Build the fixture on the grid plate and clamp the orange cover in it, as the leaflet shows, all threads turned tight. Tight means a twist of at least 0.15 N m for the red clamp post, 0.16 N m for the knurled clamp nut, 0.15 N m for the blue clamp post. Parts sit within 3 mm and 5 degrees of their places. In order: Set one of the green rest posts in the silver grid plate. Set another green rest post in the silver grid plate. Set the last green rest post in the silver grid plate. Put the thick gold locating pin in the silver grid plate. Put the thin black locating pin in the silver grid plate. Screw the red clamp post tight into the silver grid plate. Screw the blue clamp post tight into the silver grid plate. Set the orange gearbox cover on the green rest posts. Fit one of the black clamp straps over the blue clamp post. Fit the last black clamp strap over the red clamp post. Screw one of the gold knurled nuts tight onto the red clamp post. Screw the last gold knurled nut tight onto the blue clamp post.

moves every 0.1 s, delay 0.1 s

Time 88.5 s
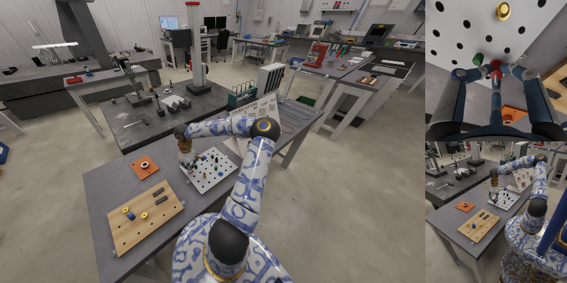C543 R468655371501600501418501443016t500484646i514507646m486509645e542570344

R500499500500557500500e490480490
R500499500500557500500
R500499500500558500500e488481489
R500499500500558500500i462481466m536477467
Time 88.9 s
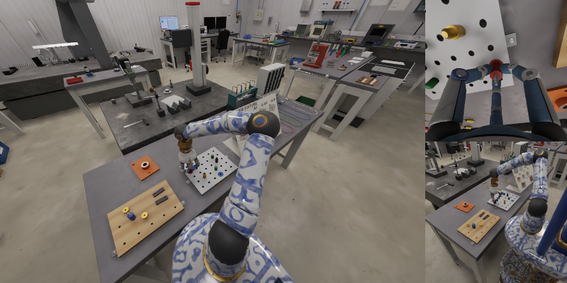C543 R468655371501600501402501521016t500484646i515508646m486509645e537562340

R500499500500557500500e486482488
R500500500501557500500
R501500500501558500500e484483487
R501499500500558500500
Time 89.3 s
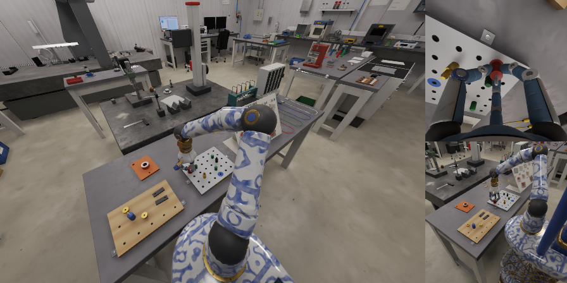C543 R468654371501600501449500586016t500484646i514508646m486509645e531554335

R501500500500558501500
R501500500500557500500e483486488
R501500500500557500500
R501500501500556500500e484489490
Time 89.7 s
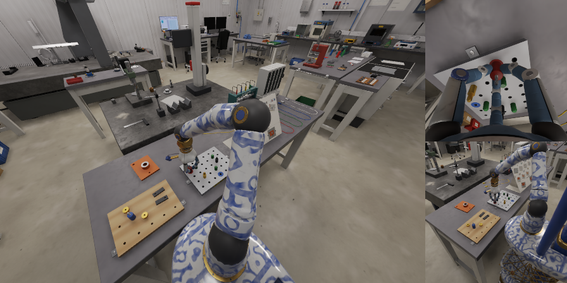C543 R468654371501600501530499595016t500484646i514508646m486509645e524548330

R501500500501551500500
R501500500501544500500e488493492
R502500500500533500500i461482466m535477467
R502500500500523500500
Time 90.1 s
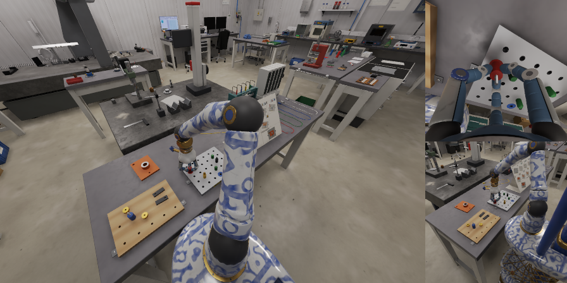C543 R468655371501600501584499554016t500484646i514508646m486509645e517544326

R501500500500515500500
R502500500500511500500
R502500500500509499500
R502500500500508499500
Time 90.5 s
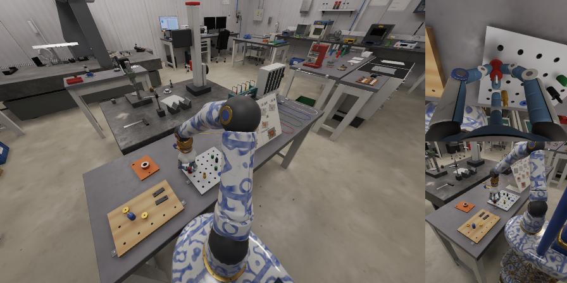C543 R468655371500600501594499534016t500484646i514508645m485508645e515543325

hold
R502500500500501500500
hold
hold
R502500500500503500500
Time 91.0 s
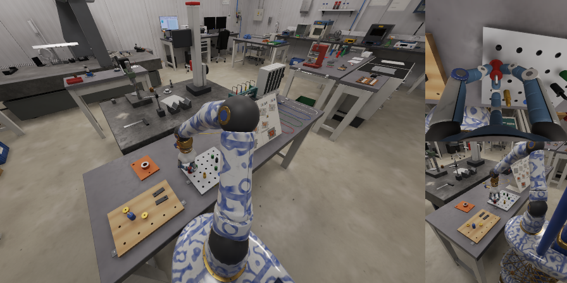C543 R468655371501600501596499529016t500484646i514508645m485508645e514543324

R502500500500507500500
R502500500500509500500
R502500500500509499500
R502500500500509499500
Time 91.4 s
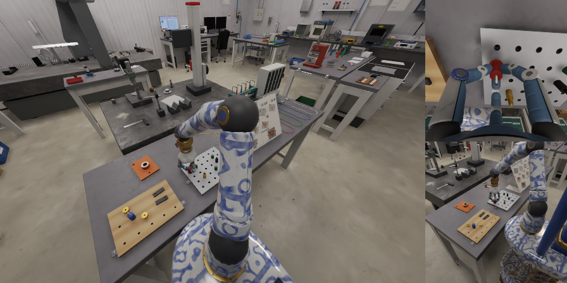C543 R468655371500600501598500520016t500484646i514508645m485508645e514542324

R502500500500508500500
R502500500500508500500
R502500500500508500500e501500501
R502500500500508500500
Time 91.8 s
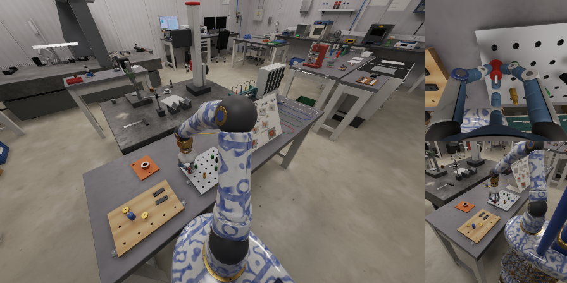C543 R468655371500600501600499507016t500484646i514508645m485508645e512542323

R502500500500507500500
R501500500500507499500
R502500500500507499500
R502500500500507500500
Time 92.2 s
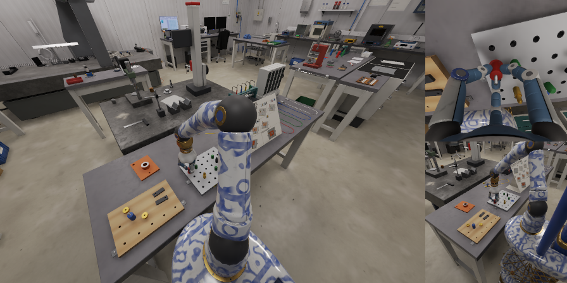C543 R468655371500600501600500497016t500484646i514508645m485508645e512542323

R502500500500507500500
R502500500500507500500
R501500500500506500500
R502500500500506500500
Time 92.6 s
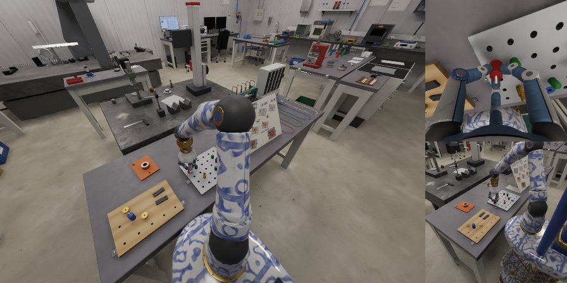C543 R468655371500600501599500485016t500484646i513508645m485508645e511542323

R502500500500506499500
R501500500500506499500
R501500500500506500500
R502500500500505500500
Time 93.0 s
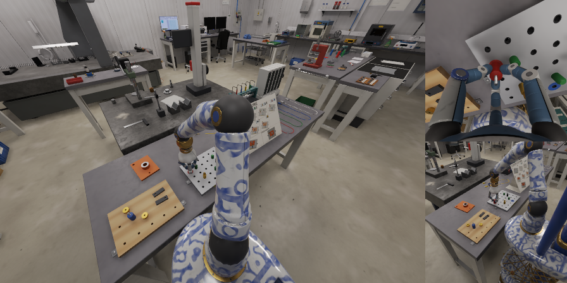C543 R468655371501600501597500475016t500484646i513509645m485508645e510541322

R502500500500505500500
R501500500500505499500
R501500500500505499500
R501500500500505500500
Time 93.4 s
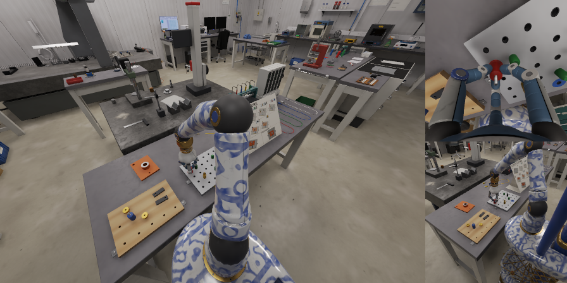C543 R468655371500600501595500468016t500484646i513509645m485508645e509541322

R502500500500505500500i463481467m537479468
R502500500500505500500
R501500500500504500500
R501500500500504500500
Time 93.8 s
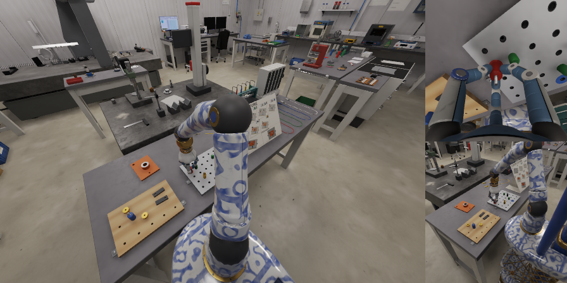C543 R468655371501600501592500460016t500484646i513508645m485508645e509541322

R501500500500504500500
R501500500500504499500e502501501
R502500500500504499500
R502500500500504500500t500530480i462482467m537478467
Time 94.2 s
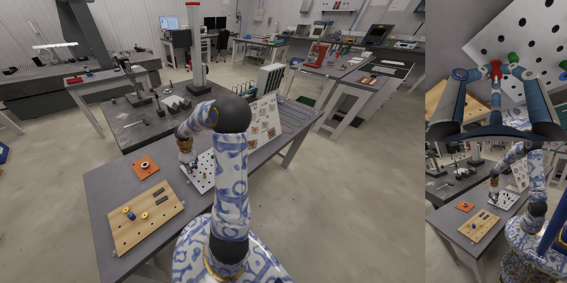C543 R468655371501600501589500455016t500484646i514508645m485509645e509541322

R502500500500504500500e496498497
R502500500500503500500e494498497
R501500500500503500500e495499497
R502500500500503500500
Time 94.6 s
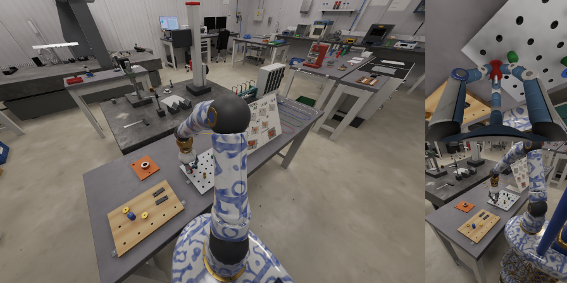C543 R468655371501600501587500450016t500484646i514508645m485509645e508541321

R502500500500503500500
hold
hold
R501500500500499499500t500524486i469485477m529481478
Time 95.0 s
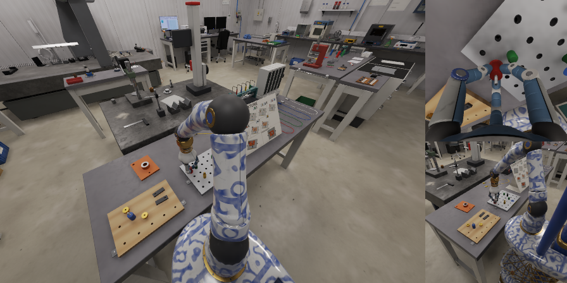C543 R468655371500600501585500447016t500484646i514508645m486509645e507540320

R501500500500496499500t500509496i488495494m511493494
R502500500500488500500t500499500i500500501m500500501
R502500500500477500500t500499500i501500500m499501500
R501500500500465499500t500499500i502501500
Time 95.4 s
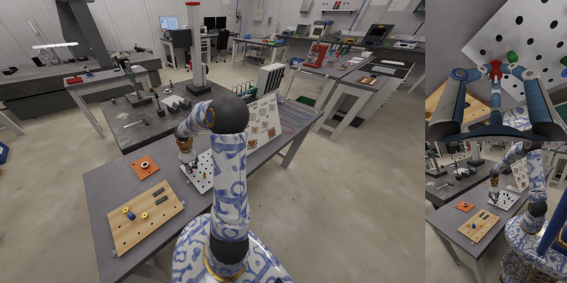C543 R468654371501600501588500453019t500482646i514508646m484508646e507540320

R500501500499455499500t500499499i502501499m500502499
R500500499499451500500t500497499i505503499m497502499e513504508
R500500499500450500500t500496499i505503500m496503500
R500500500500451500500t500496500i504502501m497502501
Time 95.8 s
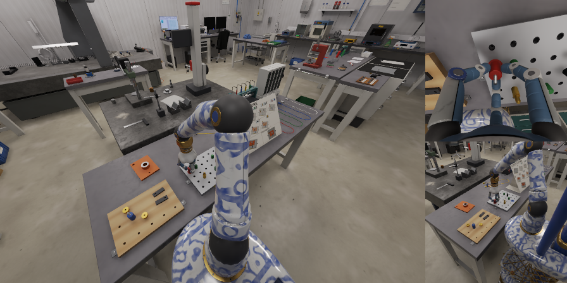C543 R468655371501600501600499510024t500479646i517510646m483510646e511542322

R500500500500450500500t500498501m498501501e515506509
R500500500500451500500i501501501
R500500500500454500500
R499500500499471500500
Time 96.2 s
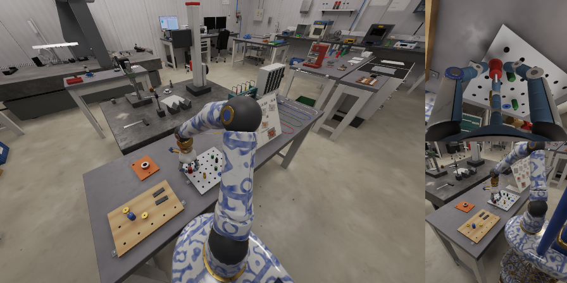C543 R468655371501600501569499573032t500476646i521512646m479512647e516544325

R500500500499489500500
R501500500500498500500
hold
hold
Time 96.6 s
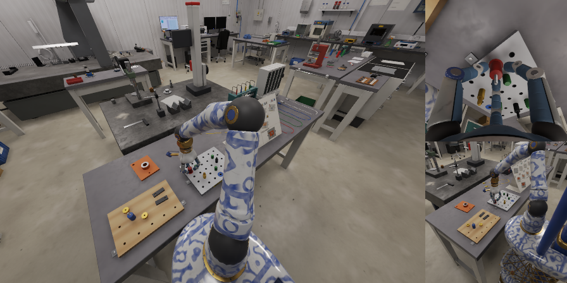C543 R468655371501600501548499588032t500476647i521512647m479512647e518545327

R500499500t500503500i498498500m502499500
Rt500509500i493496500m507496500
R499499499500501500500t500504498i495497498m504497498
R499499500500502500500t500514494i482490491m518489491
R499499500500504500500t500524486i471483478m529483479
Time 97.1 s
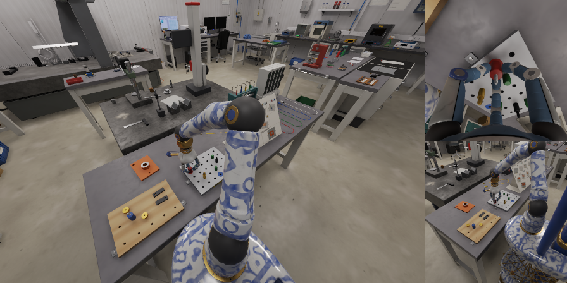C543 R468655371500600501548499588022t500481647i517510647m483510646e518545327

R500499500500507500500t500526484i468481474m532482475
R500498500500508500500i469482475
R500498500500508500500t500525484i468482474e500500499
R500498500500508500500t500525484i467483474m531481475
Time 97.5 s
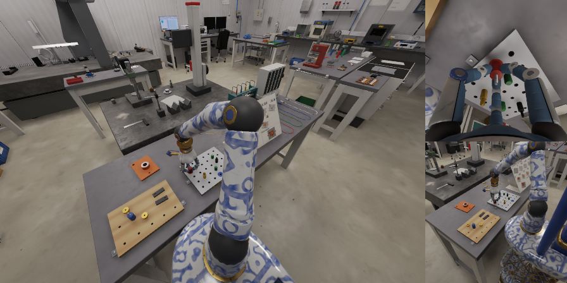C543 R468655371501600501555499584017t500484645i515508645m486509645e517544326

R500498500500508500500t500528481i464481469m533479470
R499498500500508500500i463482469m532478470
R499498501500507500500
R499498501500507500500i462483469
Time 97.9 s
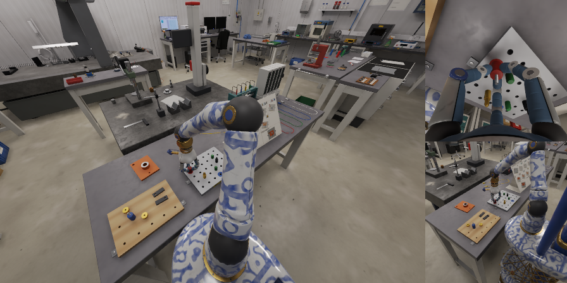C543 R468655370501600501564499577017t500484645i516506645m488510644e517544326

R499498501501507500500
R499498501501506500500i461484469m530476471
R499498501500506500500
R499498501500506500500
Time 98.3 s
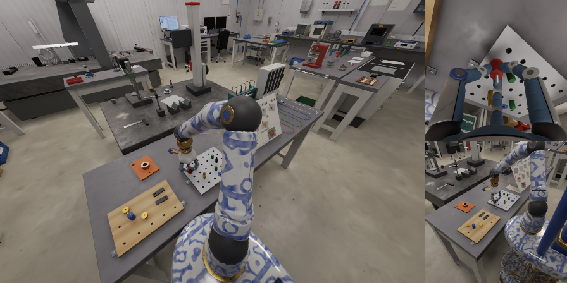C543 R468655370501600501570498571017t500484644i517506645m488510644e516544325

R499498501500506500500t500528482i461485469m530475471
R499498501500505500500
R499498501500505500500i460486468
R500498501501504500500
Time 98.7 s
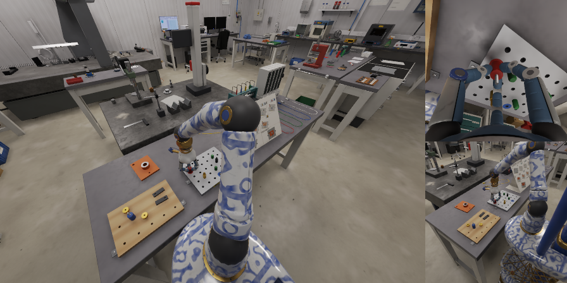C543 R468655370501600501575499566017t500484645i517506645m488510644e515543325

R500498501501504501500m529474470
R499498501500504500500
R499498501500504500500
hold
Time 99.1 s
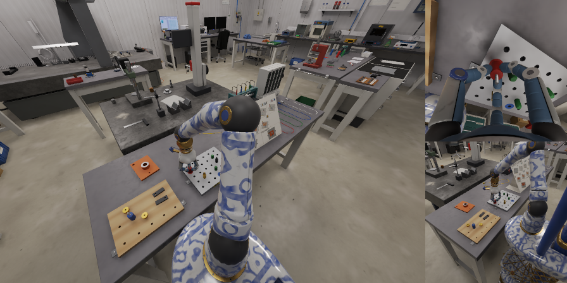C543 R468655370501600501578499562017t500484645i516506645m488510644e514543325

hold
R499498501500504500500t501528482i459487468m529473470
R500498501500508500500
R500498501500510500500
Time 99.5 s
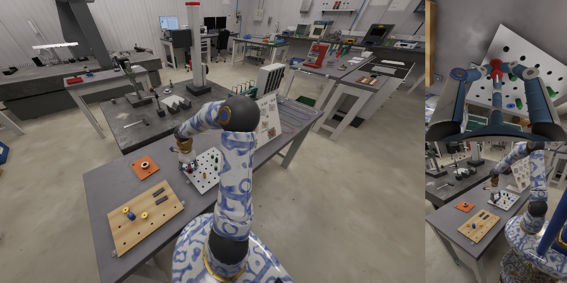C543 R468655370501600501580499560017t500484645i516506645m488510644e514543324

R500498501500510500500
R500498501500509500500t501528482i459487468m528472470e501500500
R499498501500508500500
R500498501500508500500
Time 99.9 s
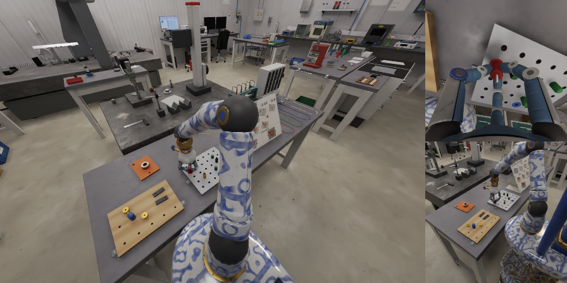C543 R468655370501600501587499549017t500484645i516506645m488511644e514543324

R500498501500508500500
R500498501500508500500t501528482i458489467m527469469
R500498501500507500500
R500498500501506500500t501528482i459491468m527468469
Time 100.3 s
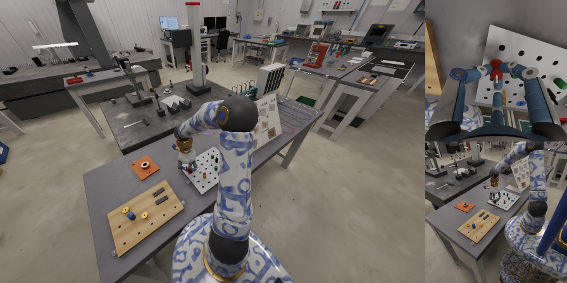C543 R468655370501600501591499542017t500484645i516505645m489511644e513543324

R500498500501506500500t501528482
R500498500500506500500t501528482i459492468m527467468
R500498500500505500500t501528482
R500498500500505500500t502528482i458493468m526466468
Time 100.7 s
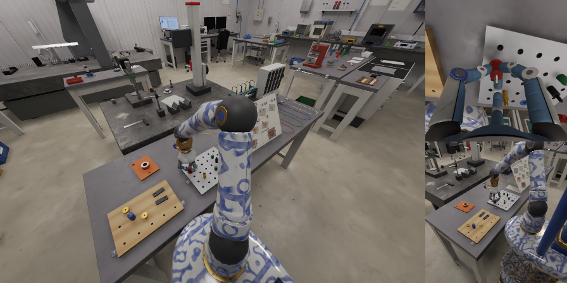C543 R468655370501600501594499535017t500484645i516505645m488511645e512542324

R500498500500504500500t502528482
Rt502528482i458494468m526466467
Rt502528482m526465467
Rt502528482i457495468
Rt502528482
Rt502528482i457496468m525464467
Rt502528482
R500497500t502528482
R501496500t502528482i457497468
Rt502528482m525463466
Rt502528482
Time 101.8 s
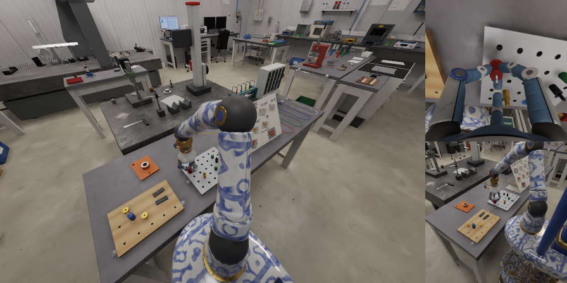C543 R468655370501600501595499532016t500484645i516505645m488511645e512542323

Rt502528482i457498468
Rt502528482m525463466
Rt501515492i473496484m519478483
Rt500501500i500499500m501500500
Rt500499500i501500500m500501500
R500497500t500499500i501501500m499501500
Rt500499499i501502499m499500499
